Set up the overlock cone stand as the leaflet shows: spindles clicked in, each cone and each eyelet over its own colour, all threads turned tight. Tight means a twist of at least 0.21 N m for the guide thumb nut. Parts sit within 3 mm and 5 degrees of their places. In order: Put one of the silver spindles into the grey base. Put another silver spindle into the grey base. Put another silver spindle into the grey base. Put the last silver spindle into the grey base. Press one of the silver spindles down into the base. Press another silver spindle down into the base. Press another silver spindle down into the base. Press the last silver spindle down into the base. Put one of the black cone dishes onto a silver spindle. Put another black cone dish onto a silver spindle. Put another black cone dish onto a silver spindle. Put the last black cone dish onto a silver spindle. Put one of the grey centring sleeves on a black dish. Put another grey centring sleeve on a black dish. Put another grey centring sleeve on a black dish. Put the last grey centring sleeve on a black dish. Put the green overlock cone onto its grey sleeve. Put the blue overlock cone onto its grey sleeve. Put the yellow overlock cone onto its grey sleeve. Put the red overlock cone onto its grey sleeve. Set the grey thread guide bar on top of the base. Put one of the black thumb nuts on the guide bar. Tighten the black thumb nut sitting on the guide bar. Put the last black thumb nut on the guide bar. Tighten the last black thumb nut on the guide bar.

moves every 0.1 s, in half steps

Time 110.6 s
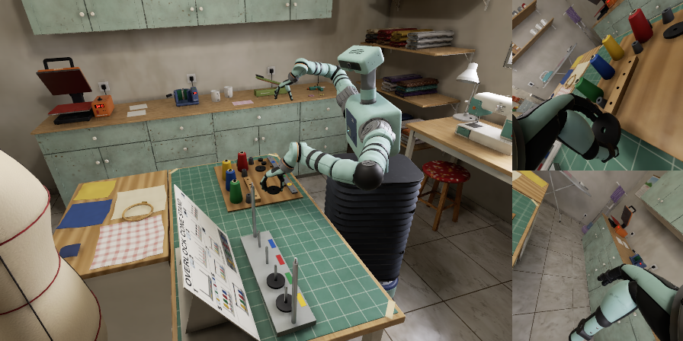C529 R538617677500600500411500545080t513490603i518589604m503590605e620591705 L513665505500600500599501484050t513493605i520431605m505431605e583617446

L509482394500482500500
L508480392498480499500
L506480391498480499500
L501480392500480500500
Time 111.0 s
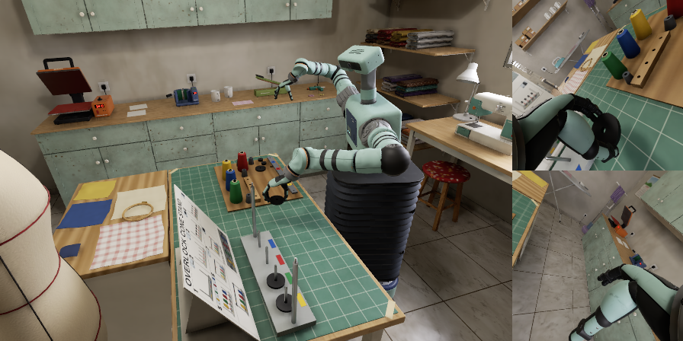C529 R538617677500600500411500545080t513490603i518589604m503590605e620591705 L515661484500600500600500496050t513493605i520431605m505431605e598602442

L501480392500482500500
L497480393498482499500
L492480393498482499500
L488480394500482500500
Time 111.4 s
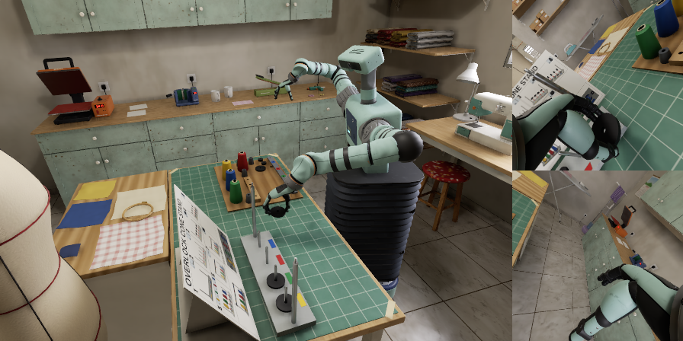C529 R538617677500600500411500545080t513490603i518589604m503590605e620591705 L514657457500600500599500512050t513493605i520431605m505431605e606592443

L482482394500482500500
L473482396498484501500
L465484400498486501500
L464492406498486499500
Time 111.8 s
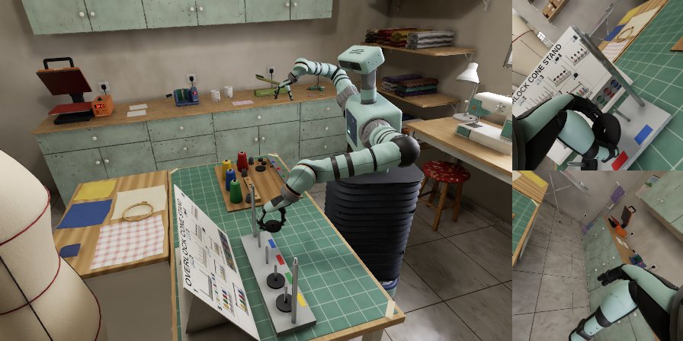C529 R538617676500600500411500545080t513490603i518589604m503590605e620591705 L508654434500600501597500523050t513493605i520431605m505431605e604595443

L465502414498488499500
L476514441498492501500
L487520467499494502500
L496512486
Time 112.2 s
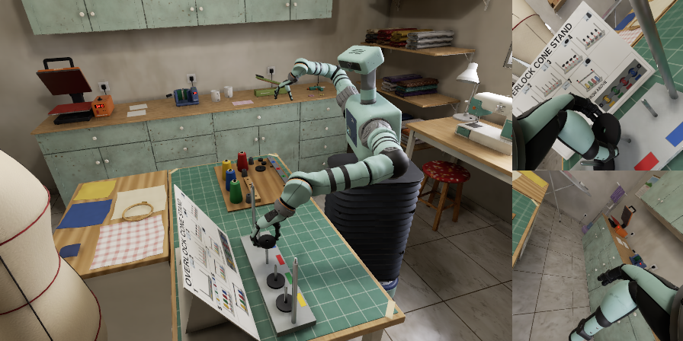C529 R538617676500600501411500545080t513490603i518589604m503590605e620591705 L503657422500600501596500529050t513493605i520431605m505431605e598604442

hold
hold
L501496502498500499500
hold
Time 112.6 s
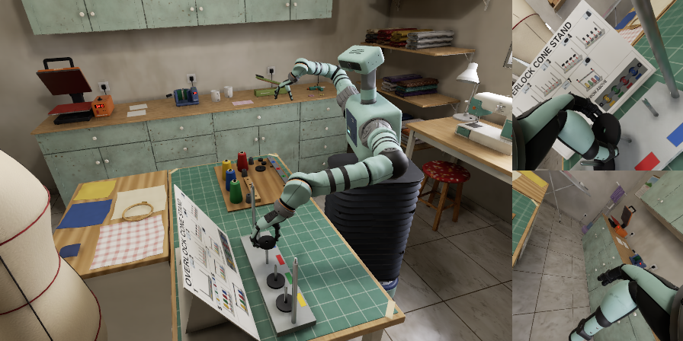C529 R538617676500600501411500545080t513490603i518589604m503590605e620591705 L503658422500600500596500529050t513493605i520431605m505431605e597605442

hold
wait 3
L503496503
L503496505
hold
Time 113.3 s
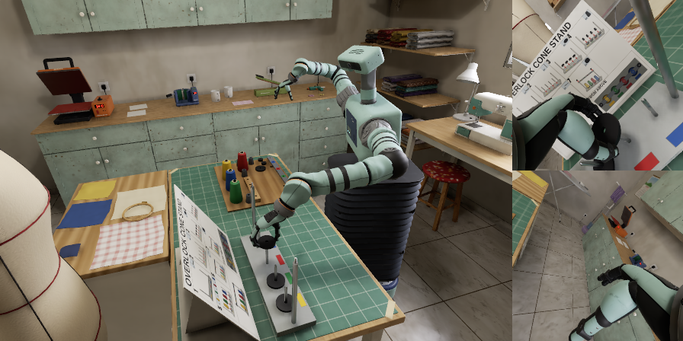C529 R538617676500600501411500545080t513490603i518589604m503590605e620591705 L503658422500600500596500529050t513493605i520431605m505431605e597605442

hold
hold
L502506501
L502514501
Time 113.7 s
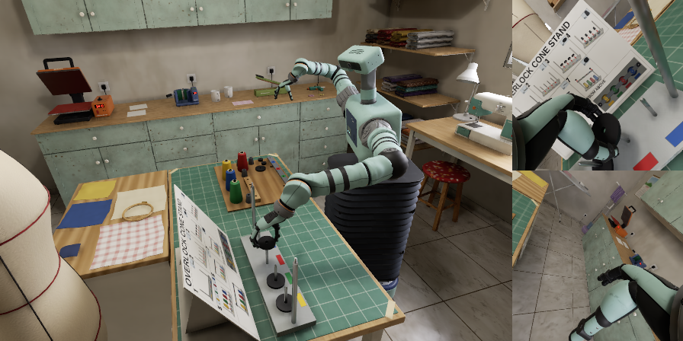C529 R538617676500600501411500545080t513490603i518589604m503590605e620591705 L503658423500600500596500529050t513493605i520431605m505431605e597605442

L502520501
L502526501
L502540501
L501552502
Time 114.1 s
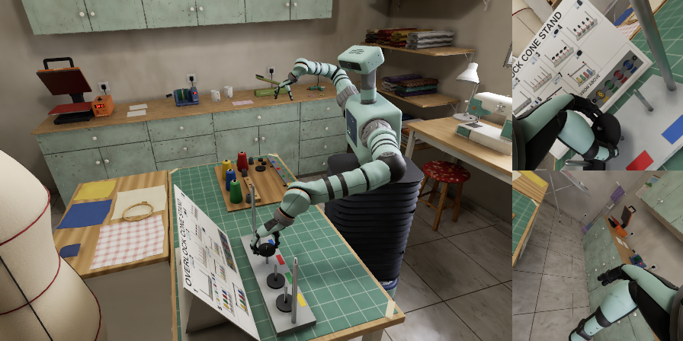C529 R538617676500600501411500545080t513490603i518589604m503590605e620591705 L503667423500600500596500529050t513493605i520431605m505431605e597608442

L501554502
L504552501
L504538501
L501522502t501492500i499504500m500504500
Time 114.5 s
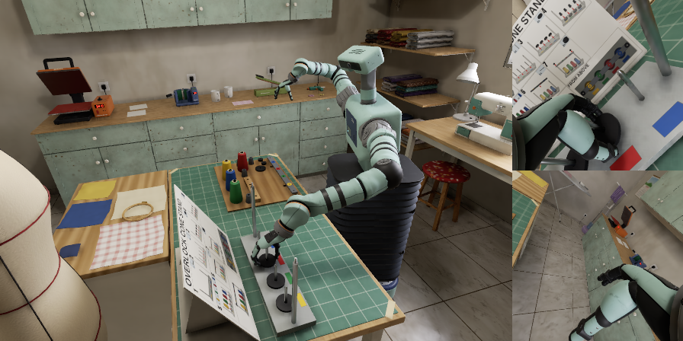C529 R538617676500600501411500545080t513490603i518589604m503590605e620591705 L503678422500600500596500529050t513493605i520431605m505431605e595614442

Lt500497500i500501500m500501500
Lt500501500i500499500m500499500
L504496501t500501500i500499500m500499500
Lt500502500i500498500m500498500
Lt500502500i500498500m500498500
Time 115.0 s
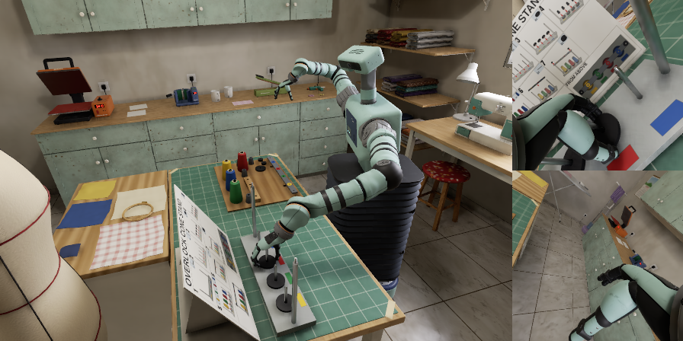C529 R538617676500600501411500545080t513490603i518589604m503590605e620591705 L503678423500600500596500529053t512495604i520429605m505428605e595614442

Lt500505500i500494500m500495500
Lt500503500
hold
hold
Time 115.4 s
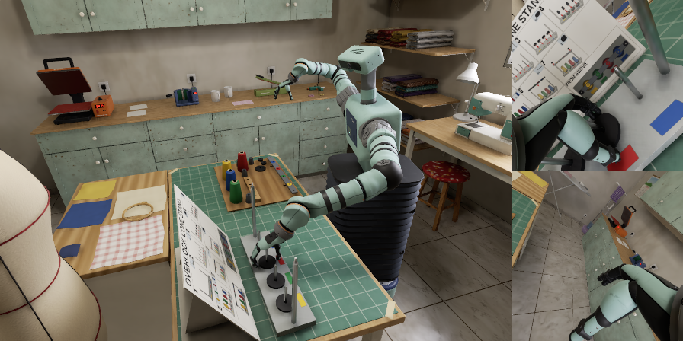C529 R538617676500600501411500545080t513490603i518589604m503590605e620591705 L503678423500600500596500529062t512498605i520423605m505424605e595614442

hold
hold
L501476502500502500500
L505452506t501502500i500498500m500498500
L513432519500504500500
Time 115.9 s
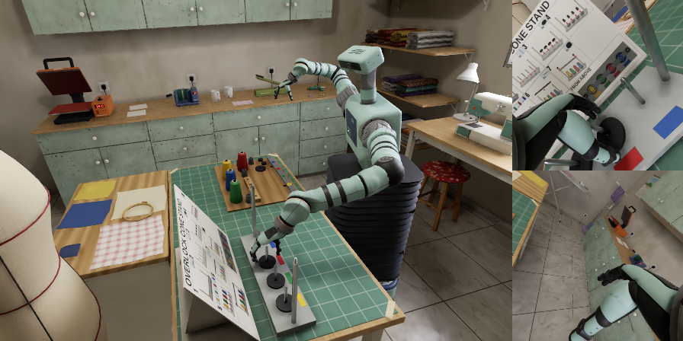C529 R538617676500600501411500545080t513490603i518589604m503590605e620591705 L503672424500600500596500528064t513499605i520422605m505423605e596612441

L522418532500506500500
L536428555500508500500t500501500
L546446575502512501500
L553468587502514501500
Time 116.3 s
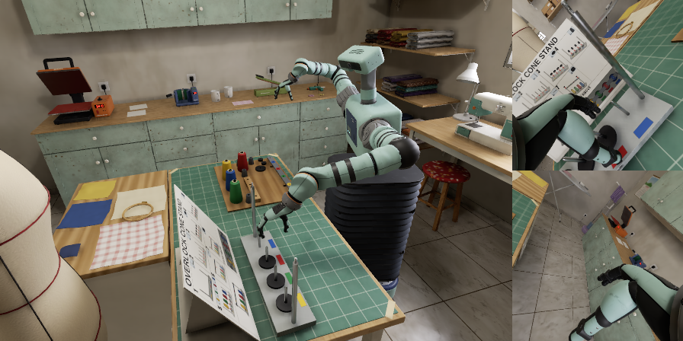C529 R538617676500600501411500545080t513490603i518589604m503590605e620591705 L510659434499600499598501522066t513500605i520421605m505422605e604596442

L553484593501514498500
L546494597501516498500
L536498601502516499500
L527502604502516499500
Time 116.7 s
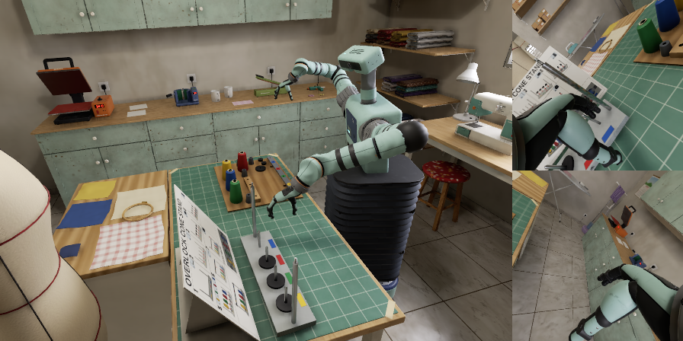C529 R538617677500600501411500545080t513490603i518589604m503590605e620591705 L519658459500600499600500510066t513500605i520421605m505422605e609585445

L518504606502518501500
L511502608502518501500
L506502606502518499500
L499504606502518499500e454572486
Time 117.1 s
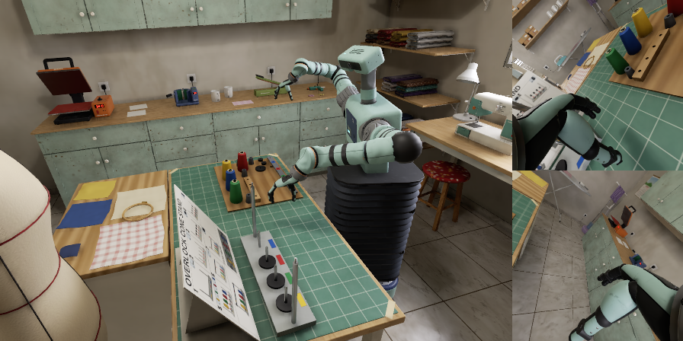C529 R538617677500600501411500545080t513490603i518589604m503590605e620591705 L520659482500600500600500496066t513500605i520421605m505422605e605592443

L495504605500518500500
L493504607500520500500
L491504606502518501500
L489504605502518501500
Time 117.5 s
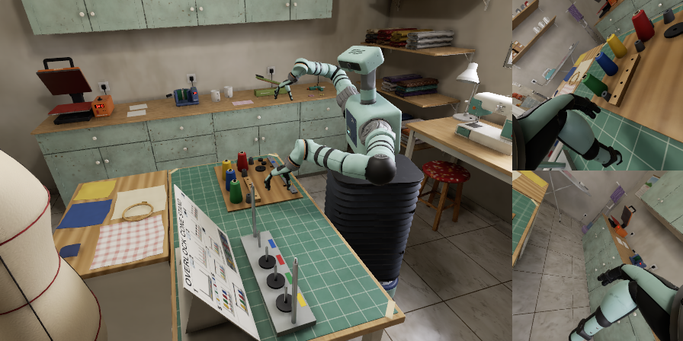C529 R538617677500600501411500545080t513490603i518589604m503590605e620591705 L517661506500600500598500482066t513500605i520421605m505422605e590610443

L487504605500520500500
L485504604500520500500
L483504604502518501500
L483504604501518502500
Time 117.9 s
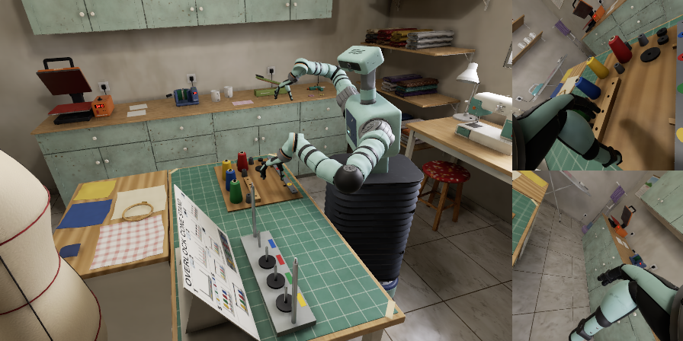C529 R538617677500600501411500545080t513490603i518589604m503590605e620591705 L513662529500600500595500468066t513500605i520421605m505422605e571624453

L484506602501518502500
L482506601502516501500
L482506601500516500500
L482506601500516500500
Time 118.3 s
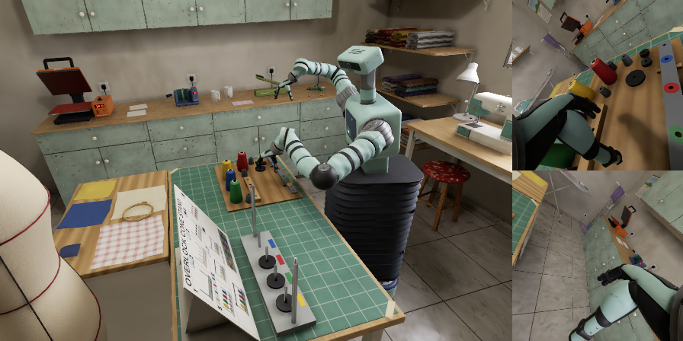C529 R538617677500600501411500545080t513490603i518589604m503590605e620591705 L508664552500600499590499456066t513500605i520421605m505422605e556631470

L482508601502516501500
L482512601502514501500
L483512599502514501500
L483516597501514502500
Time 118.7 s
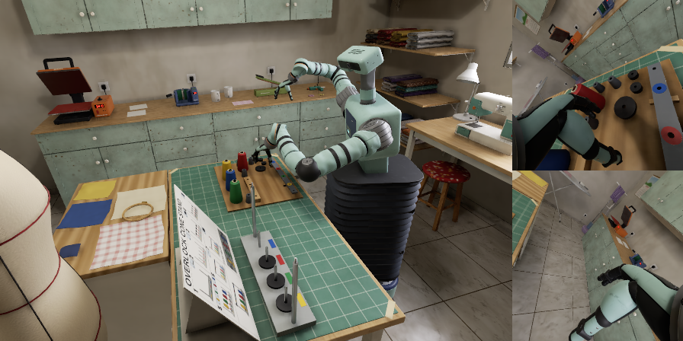C529 R538617677500600500411500545080t513490603i518589604m503590605e620591705 L503667575500600499584499446066t513500605i520421605m505422605e546634490

L484520589501510502500
L489522566502508501500
L493522538
L496512513
